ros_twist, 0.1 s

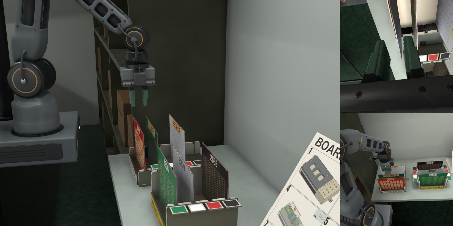R 371 -80 231, 0 0 -100, 100 5 0, 23. Base. Camera 260 -1290 531, 16 95 -27, 99 -17 -1

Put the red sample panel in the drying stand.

twist: {linear: {x: 0.002, y: 0.005, z: -0.125}, angular: {x: 0.00, y: 0.00, z: 0.00}}
gripper: {position: 0.023}
cmd_vel: {linear: {x: 0.000, y: 0.000}, angular: {z: 0.00}}
